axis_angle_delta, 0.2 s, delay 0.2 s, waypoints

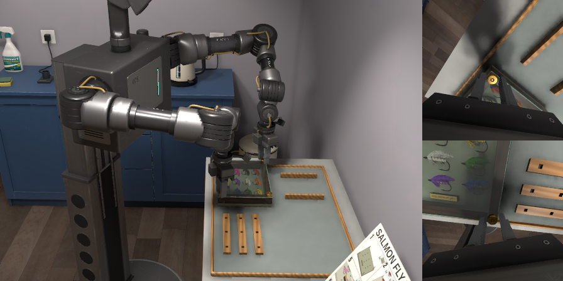R 381 52 885, 0 0 -100, 68 -73 0, 29. L 450 326 885, 0 0 -100, 77 -64 0, 29. Base. Camera 872 -1244 1850, -33 81 -48, 92 39 1

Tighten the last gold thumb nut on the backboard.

right position: 0.0 0.0 0.0; rotation: 0.00 0.00 1.00 30.2
left position: 0.0 0.1 -0.1; rotation: 0.00 0.00 1.00 29.7
base: 0.0 0.0 0.0
